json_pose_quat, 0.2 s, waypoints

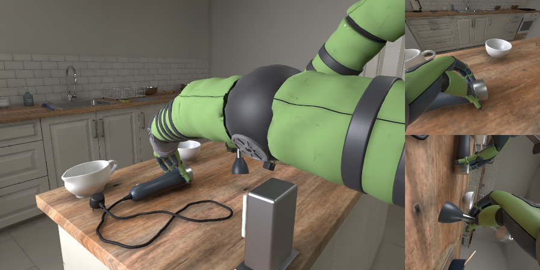R 766 -222 115, 38 -81 -45, 91 41 2, 0, tips 17 39 148, 25 55 143, 9 47 144. L 889 -67 39, -6 -51 -86, -99 10 0, 52, tips 14 -10 147, 22 -77 144, 5 -77 145. Camera 320 489 363, 64 -73 -24, -75 -66 0
{"right": {"position": [0.766, -0.222, 0.115], "rotation": [0.445, 0.467, 0.713, -0.277], "gripper": 0.000, "thumb": [0.017, 0.039, 0.148], "index": [0.025, 0.055, 0.143], "middle": [0.009, 0.047, 0.144]}, "left": {"position": [0.889, -0.067, 0.039], "rotation": [0.199, 0.645, -0.716, 0.177], "gripper": 0.052, "thumb": [0.014, -0.010, 0.147], "index": [0.022, -0.077, 0.144], "middle": [0.005, -0.077, 0.145]}}

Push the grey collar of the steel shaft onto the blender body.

{"right": {"position": [0.780, -0.229, 0.117], "rotation": [0.381, 0.526, 0.710, -0.272], "thumb": [0.018, 0.072, 0.139], "index": [0.018, 0.026, 0.128], "middle": [0.005, 0.031, 0.135]}, "left": {"position": [0.888, -0.066, 0.044], "rotation": [0.209, 0.642, -0.714, 0.187], "gripper": 0.037, "thumb": [0.018, -0.048, 0.146], "index": [0.020, -0.044, 0.133], "middle": [0.006, -0.058, 0.138]}}
